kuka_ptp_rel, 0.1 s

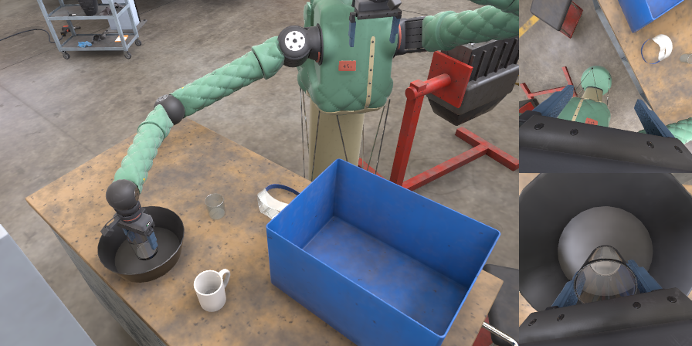R joints 45 70 -35 74 -107 97 -155, 742 -814 64, 0 0 -100, -47 -88 0, 79. L joints 117 23 -70 118 -53 103 -76, 441 -59 521, 0 0 -100, 0 -100 0, 110. Torso joints 707. Camera 1543 -426 1035, -74 0 -67, 6 100 -7

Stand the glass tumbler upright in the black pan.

R: PTP_REL {A1 -0.04, A2 -0.04, A3 -0.04, A4 -0.10, A5 -0.02, A6 -0.11, A7 -0.06}
R: GRIP(71.0)
